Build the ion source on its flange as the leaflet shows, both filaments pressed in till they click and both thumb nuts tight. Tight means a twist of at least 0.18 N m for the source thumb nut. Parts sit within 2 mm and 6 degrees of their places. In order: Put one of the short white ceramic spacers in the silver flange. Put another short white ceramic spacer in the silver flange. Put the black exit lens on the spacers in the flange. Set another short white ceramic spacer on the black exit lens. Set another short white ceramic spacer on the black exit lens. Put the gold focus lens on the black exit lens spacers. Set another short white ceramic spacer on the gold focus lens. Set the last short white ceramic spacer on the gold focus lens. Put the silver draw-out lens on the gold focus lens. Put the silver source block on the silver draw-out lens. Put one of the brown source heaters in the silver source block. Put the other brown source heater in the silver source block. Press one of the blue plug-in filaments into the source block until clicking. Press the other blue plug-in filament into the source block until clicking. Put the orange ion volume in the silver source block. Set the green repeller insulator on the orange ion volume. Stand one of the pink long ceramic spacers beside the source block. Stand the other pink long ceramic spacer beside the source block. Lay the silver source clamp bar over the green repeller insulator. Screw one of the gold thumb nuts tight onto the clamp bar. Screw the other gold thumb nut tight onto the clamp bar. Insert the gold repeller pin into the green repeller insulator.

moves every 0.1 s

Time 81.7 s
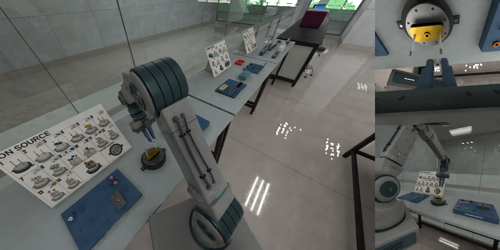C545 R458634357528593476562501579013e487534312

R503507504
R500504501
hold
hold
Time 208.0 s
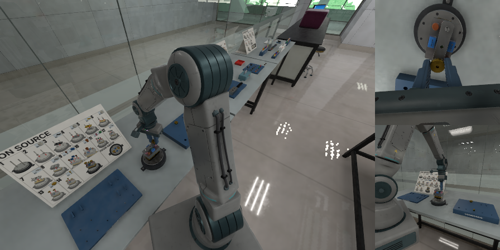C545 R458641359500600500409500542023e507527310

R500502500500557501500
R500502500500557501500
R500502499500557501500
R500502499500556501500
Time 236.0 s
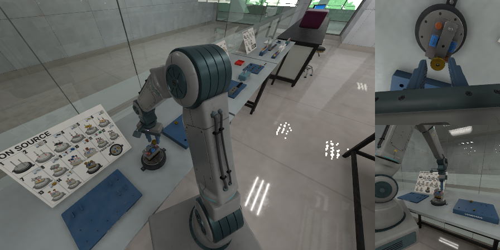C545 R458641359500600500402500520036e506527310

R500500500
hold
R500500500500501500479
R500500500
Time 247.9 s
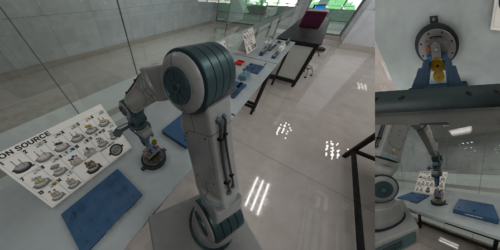C545 R450634349500600501422500562024e506525303

R493508487
R498508496
hold
R499501500
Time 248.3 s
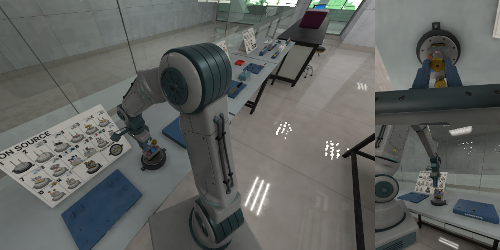C545 R449637347500600500421501562024e505525304

hold
hold
hold
R501502500
R501504501
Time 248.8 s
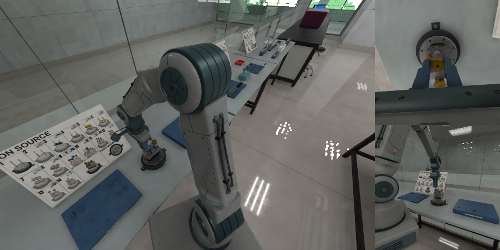C545 R449637347500600500421500562024e504525304

R501506501
R501505500
R501503500
R500501500
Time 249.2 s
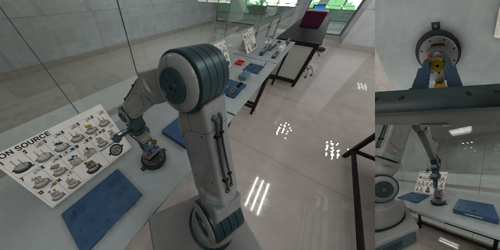C545 R449639347500600500421500562024e504526305

hold
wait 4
R501501500
hold
hold
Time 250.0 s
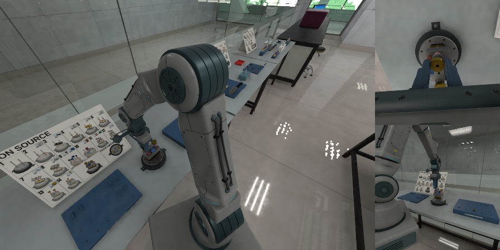C545 R449640347500600500421500562024e504526305

hold
R500500500500486500500
R500501500501473500500
R500502500500467500500
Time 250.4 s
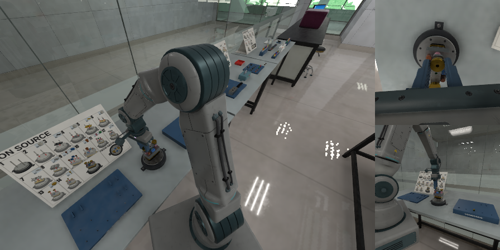C545 R449640347500600500411500546024e504526306

R500502500500467500500
R500502500500467500500
R499502499500466500500
R499502500500466500500
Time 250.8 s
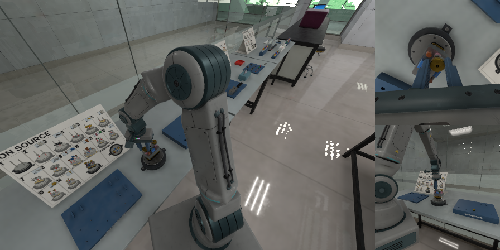C545 R449641347500600500400500492024e506527308

R500502500500473500500
R499502500500503500500
R499502500500534500500
R500502500500551500500
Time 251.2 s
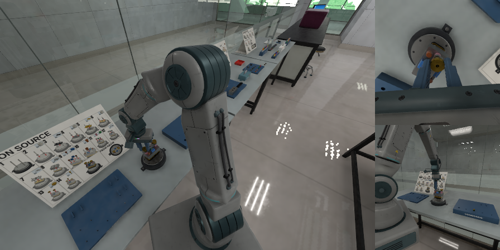C545 R449641347500600500400500508023e505527309

R500502500500556501500
R500502500500557501500
R500502500500557501500
R500502500499557501500
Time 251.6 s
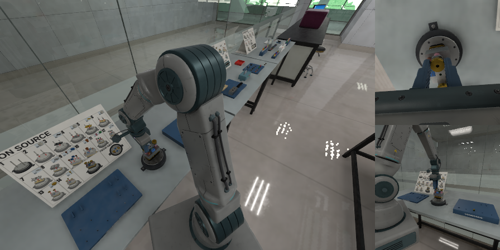C545 R449641347500600500429500571023e503526306

R500502499499557501500
R500502499500556501500
R500502499500556501500
R500501499500557501500
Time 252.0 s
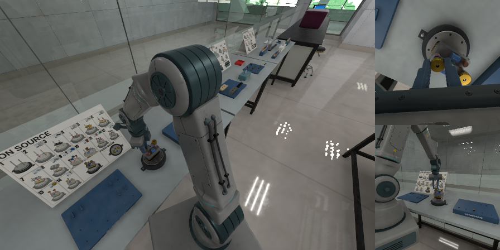C545 R449641347500600500512500599023e501526303

R500501499500557501500
R500501499499557501500
R500501499499556501500
R500501499499556501500
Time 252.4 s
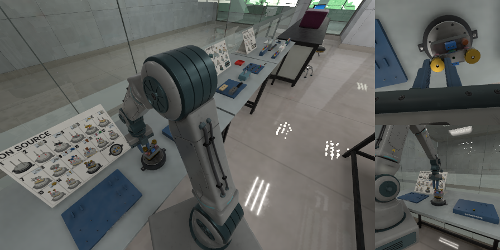C545 R449641347500600500580500561023e498526301

R500501499500556501500e491500492
R500501499500557501500
R500501499499557501500
R500501499499556501500
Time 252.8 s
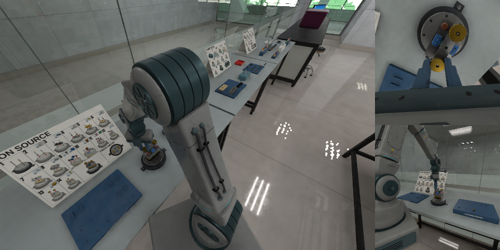C545 R449641347501600500600499494023e495526298

R500501499500556501500
R500501499500557501500
R500501499500557501500
R500501499500556501500
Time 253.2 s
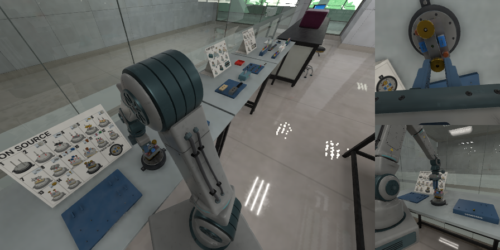C545 R449641347501600500557499418023e493526295

R500501499500556502500
R500501499500556502500
R500501499500553501500
R500501499500534500500
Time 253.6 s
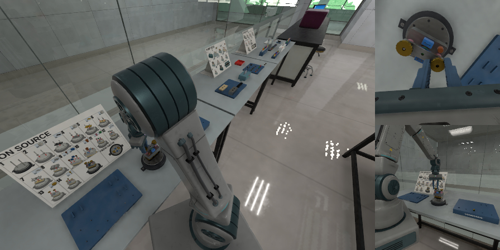C545 R449641347500600500486500401023e490527293

R500501499500514500500
hold
hold
R500500500500500500500
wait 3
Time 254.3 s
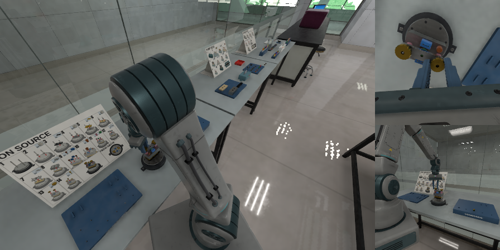C545 R449641347500600500481500402023e490527292

R500500500500500500515
R500500500500500500513
R500500500500499500500
R500500500500483500500
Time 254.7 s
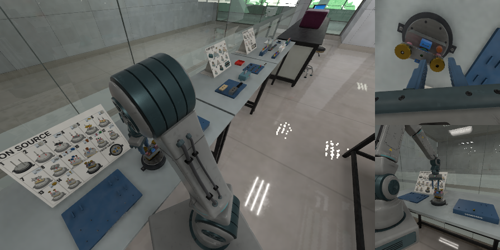C545 R449641347500600500484500401036e490527292

R500499500500462500500
R501498500500450500500
R501498500501447500500
R500499500501446499500
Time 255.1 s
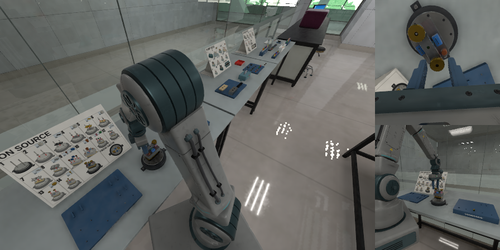C545 R449641347500600501553501415036e493526294

R500500500500446499500
R500500500500447499500
R500500500500447500500
R500500500500446500500
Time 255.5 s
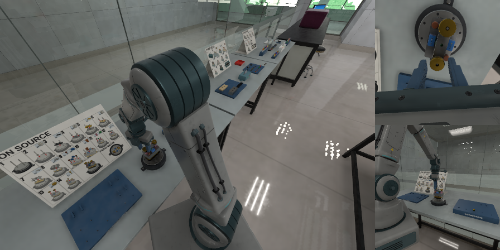C545 R449641347500600500597500477036e495526297

R500500501500446499500
R500500500500446499500
R500500500500446499500
R500500500500447500500
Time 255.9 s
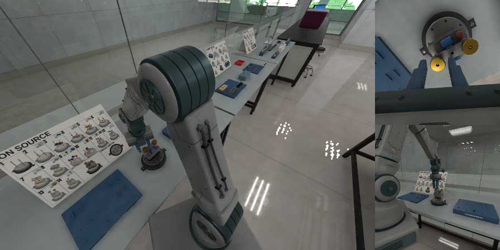C545 R449641347500600500585500553036e497526300

R500500500500447500500
R500500500500446500500
R500500500500446499500
R500500500500446499500
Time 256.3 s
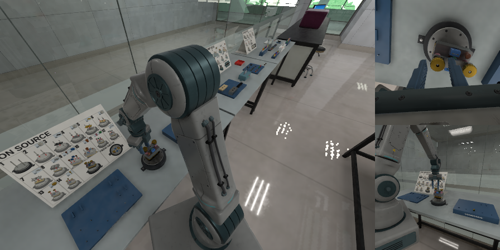C545 R449641347500600500522500598036e500526302

R500500500501446500500
R500500500500447500500
R501499500500447499500
R500500500500446499500
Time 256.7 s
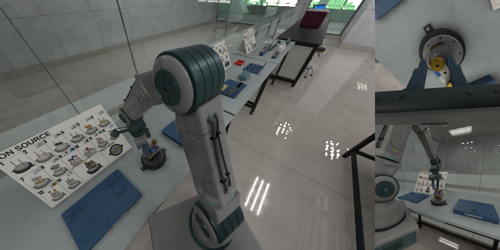C545 R449641347500600500456500590036e502526304

R500500500501446500500
R500500500500447500500
R501501500500447500500
R500502500500446499500e503501505
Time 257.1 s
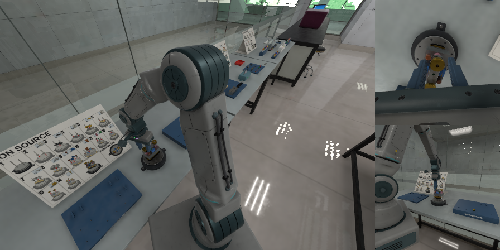C545 R449641347500600500403500523036e505527307

R500501500501446499500
R500500500500446500500
R501501500500448500500
R500501500500464500500
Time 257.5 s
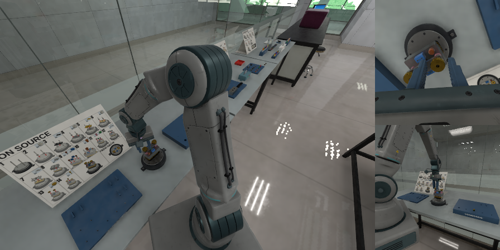C545 R449641347500600500414500450036e506527310

R499501500500485500500
R500500500500497500500
R501500500500500500479
hold
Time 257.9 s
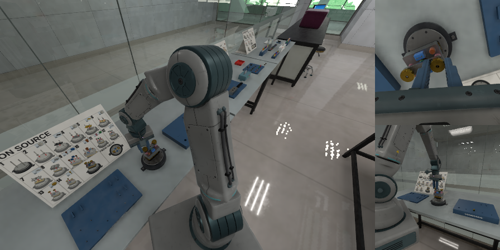C545 R449641347500600500417500444023e507527311

hold
hold
R500500500500502500500
R500500500500519500500
R500500500500541500500
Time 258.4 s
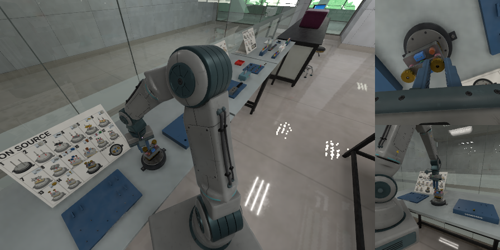C545 R449641347500600500412500453023e507527310

R500500500500554501500
R500500500500557501500
R500500500500557501500
R500500500500557501500
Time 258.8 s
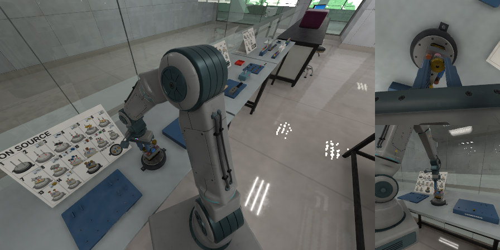C545 R449641347501600500405500531023e504527307

R500500500500557501500
R500500500500558501500
R500500500500558501500
R500500500500557501500
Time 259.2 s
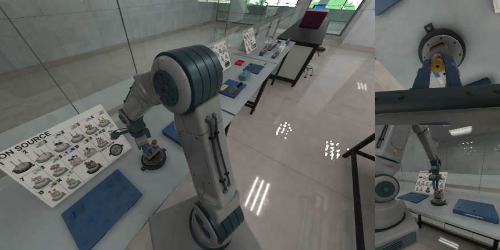C545 R449641347501600500460500592023e501526304

R500500500500557501500
R500500500500557501500
R500500500500557501500
R500500500500557501500
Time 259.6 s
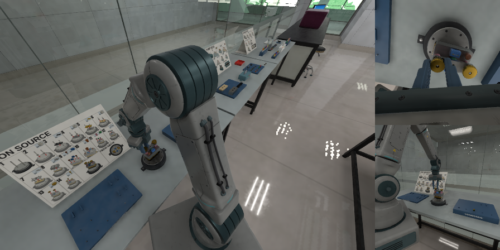C545 R449641347501600500541500591023e499526302

R500499500500558501500
R500499499500558501500
R500499499500557501500
R500499499500557501500
